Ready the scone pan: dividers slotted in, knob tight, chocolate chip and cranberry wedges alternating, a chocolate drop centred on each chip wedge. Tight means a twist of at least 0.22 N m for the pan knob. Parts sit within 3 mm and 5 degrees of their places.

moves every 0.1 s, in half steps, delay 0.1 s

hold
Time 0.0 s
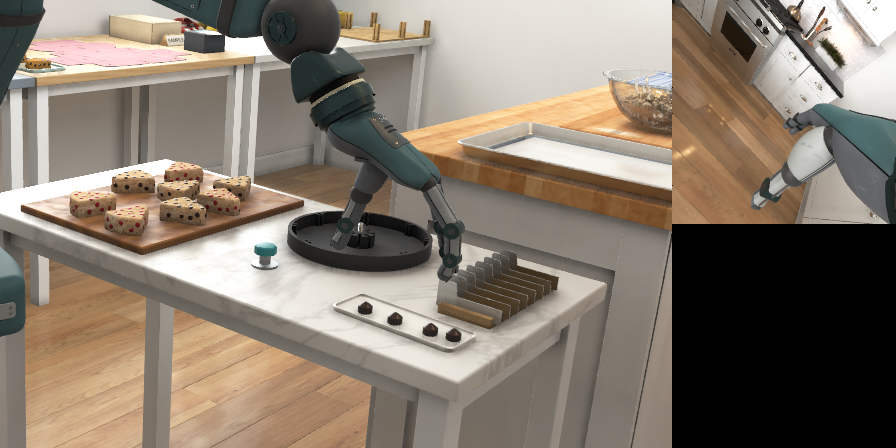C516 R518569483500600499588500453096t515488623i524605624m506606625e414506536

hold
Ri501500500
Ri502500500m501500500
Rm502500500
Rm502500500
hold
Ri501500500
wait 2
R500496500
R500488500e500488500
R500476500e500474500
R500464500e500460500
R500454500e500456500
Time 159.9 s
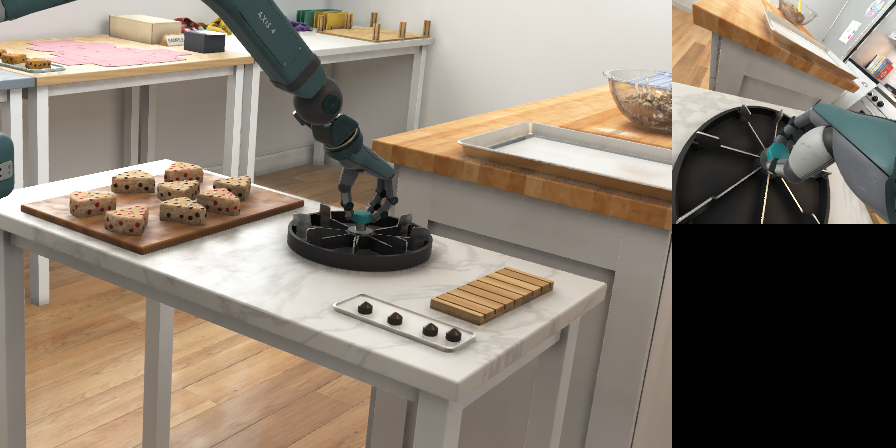C516 R519609649493598519594500534023t517528624i524565625m506567625e441503587

hold
hold
R500502498508510503500
R500502496512516505500
R500502498510514505500
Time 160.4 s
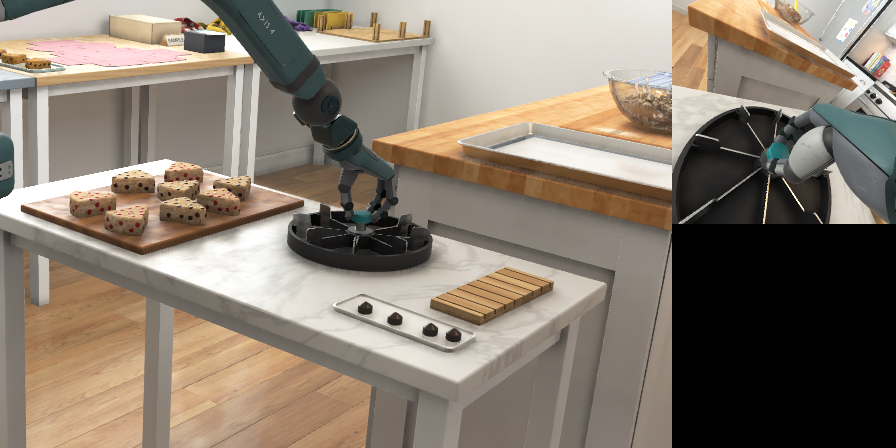C516 R519609649494597521595499531023t517528624i524565625m506567625e440503587

R500502498t507531487
hold
hold
R500502498508510503500
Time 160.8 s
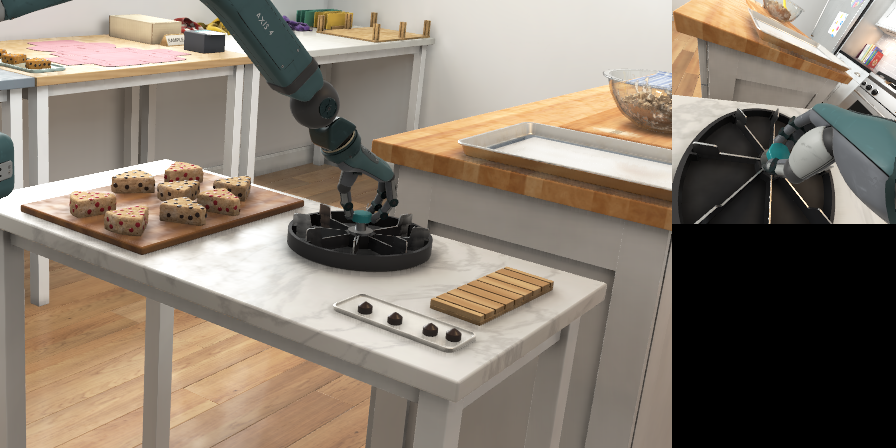C516 R519609649493596526596500526023t517528624i524565625m506567625e440503587

R500502496514516503500
R500502496510514503500
hold
hold
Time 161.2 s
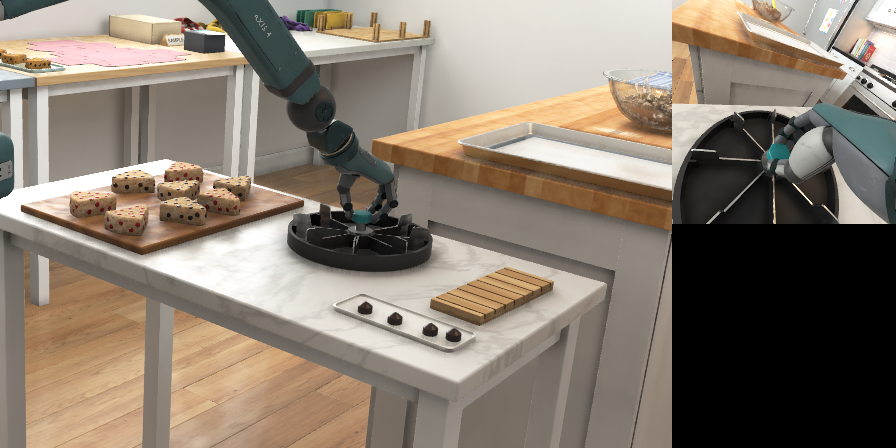C516 R519609649494595532598499520023t516528624i524565625m506567625e440502586

R500502496508510503500
R500502496514516503500
R500502496512514503500
hold
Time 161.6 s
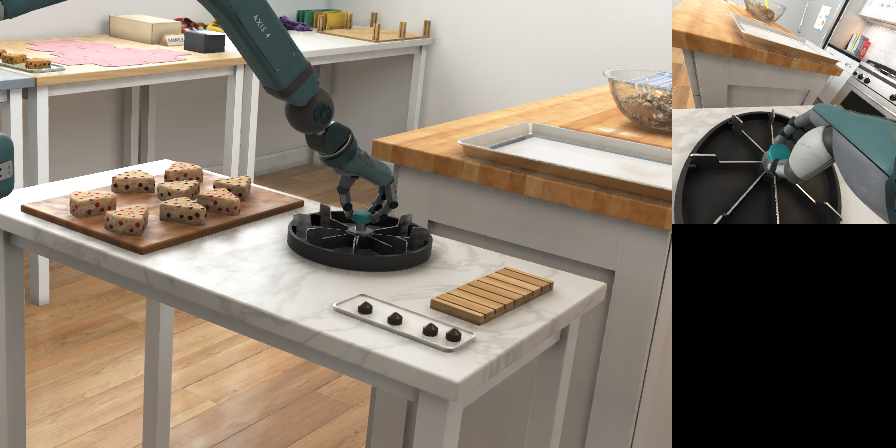C516 R519609649495593536599499515023t515528624i524565625m506567625e440502586

hold
R500504496510512503500
R498504494518518503500
R498504494516516503500
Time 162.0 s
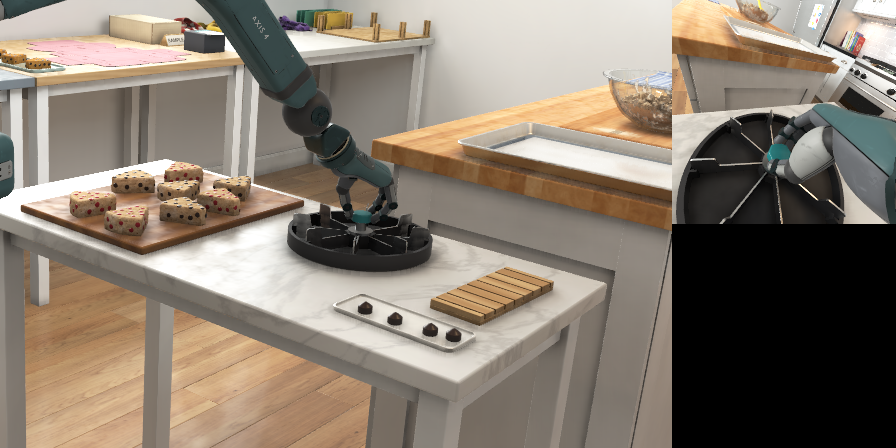C516 R519609649496592540599499511023t515528624i524565625m506568625e440502586

hold
hold
R502502500486488499500t507523492i497488496m500485495
R502500502472474498500t503508498i499496499m500495499
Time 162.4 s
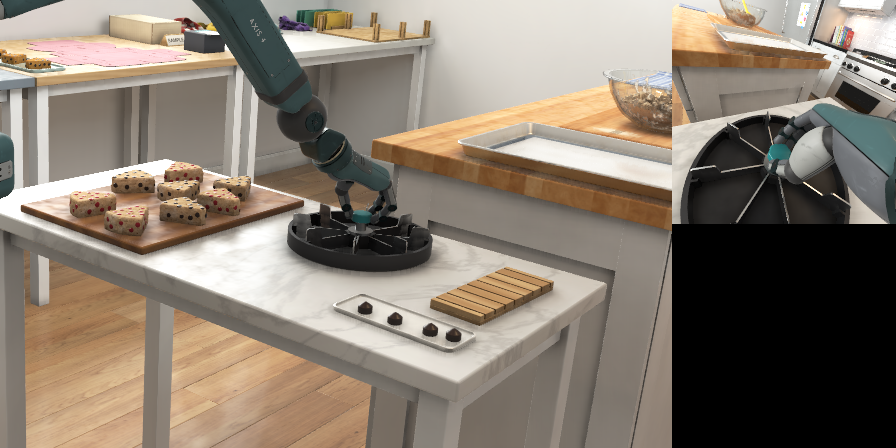C516 R519609649498589546600499505024t515528624i525565625m506568625e440501586

R502500502470470498500t500499500i500501500m500501500
R502500504476474498500t499497500i500503500m500504500
R500498502486484499500t498496500i500505500m500506500
R500492502t498489500i500510500m500511500
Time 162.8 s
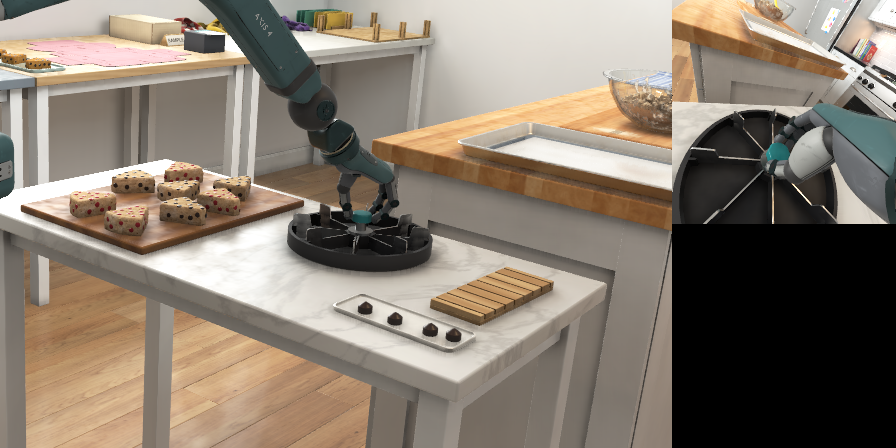C516 R519609649493596528597500523028t516526624i525568625m506569625e441503586

R500474500t499491500i499511500m500507500
R500460500t500494500i499505500m500502500
R500468500t500499500
hold
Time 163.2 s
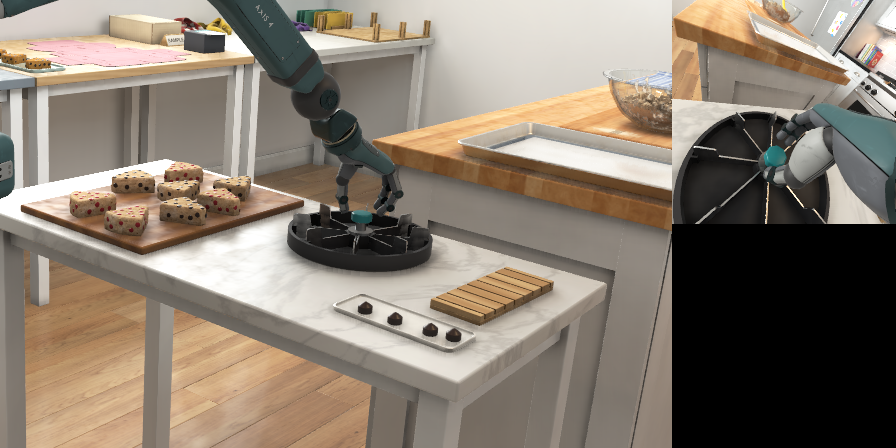C516 R519605649493596526597500526046t515517624i524578625m506578625e439500586

hold
hold
hold
Rt500497501i499504501m500496498
Rt500488502i497514502m499480487
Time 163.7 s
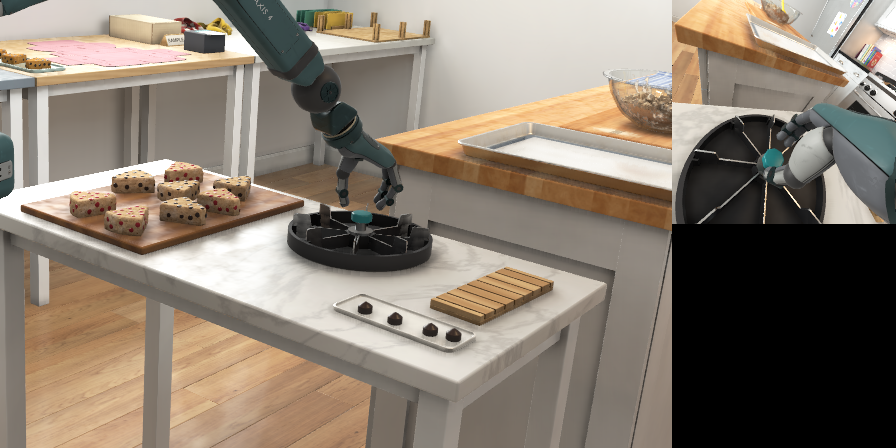C516 R519604649493596526597500526045t515517624i524577625m506576625e439499586

Rt500478501i495523500m499472471
Rt500475498i494522498m500473458
Rt501482497i494516497m501486463
Rm501495481
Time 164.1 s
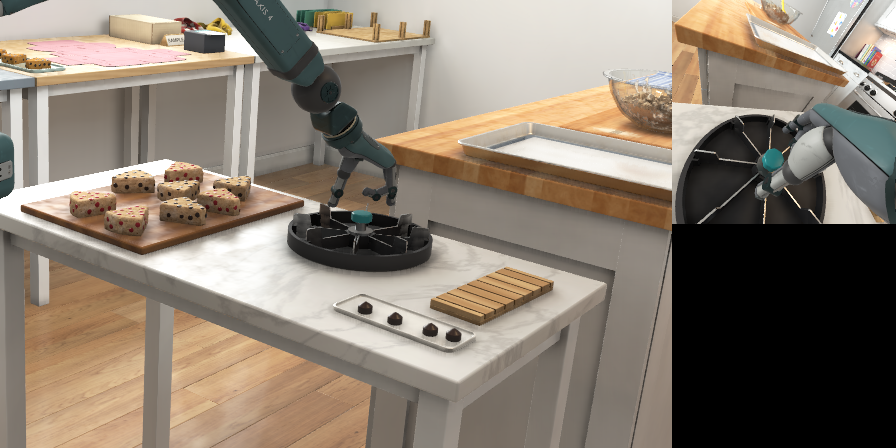C516 R519604649493596526597500526064t514494625i518601625m505545590e439499586

Rm501498493
Rm500500496
R498498502500498500500t500506501i500496501
R461496507496490498500t500516501i500487501m500501498
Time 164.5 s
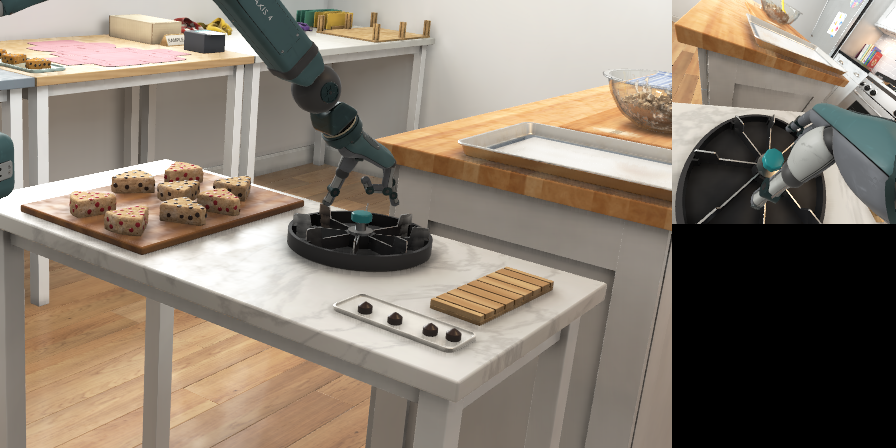C516 R519604649493596525597500526070t515488623i515604624m506543575e439499586

R415494512492480495500i500487501
R385490515490472495500t500512500
R378490517488470495500t500504500i500492499
R378490519488468495500t500505500i500496500
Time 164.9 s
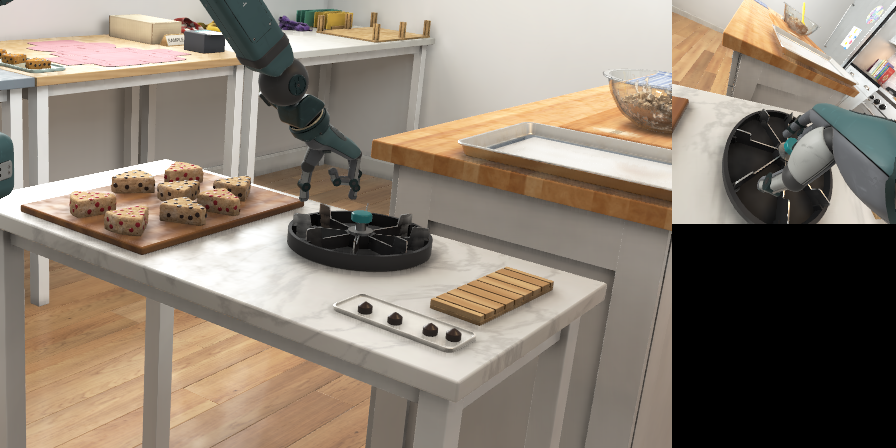C516 R502602651493598519592499540047t516505624i515590626m506544574e433492587

R378492519488468495500i500496500
R376490521490466493500t500505500m500500499
R374492520490466493500t500502500i500498500m500499500
R374492520490466495500t500502500i500497500m500500499
